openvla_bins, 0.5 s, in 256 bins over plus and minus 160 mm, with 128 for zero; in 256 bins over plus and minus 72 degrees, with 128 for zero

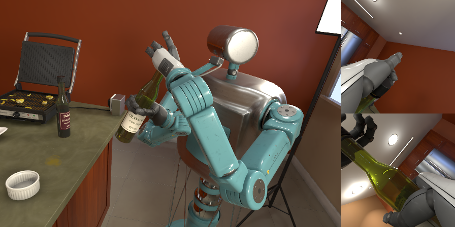R -103 -16 608, -35 12 -93, -76 -61 21, 0, tips 19 26 125, 20 44 109, 4 38 104. L 8 -155 644, 22 -26 94, 83 56 -4, 0, tips 64 -96 80, 23 -80 105, 5 -84 111. Camera 580, 14 -91 -39

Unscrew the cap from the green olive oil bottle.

128 128 128 128 128 128 0 128 128 128 128 128 128 128 128 128 130 128 133 128 129 129 0 128 128 128 128 128 128 128 128 128
